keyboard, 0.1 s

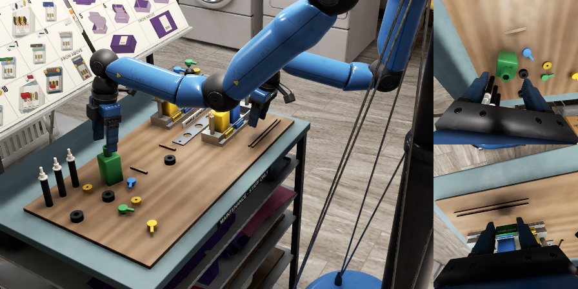R 99 861 1496, -20 97 13, -53 0 -85, 45. L -327 797 1281, -12 99 -9, 59 0 -81, 70. Base. Camera 941, -2 54 84, 100 3 0

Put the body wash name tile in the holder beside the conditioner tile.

R> a2 r2 w23 x6
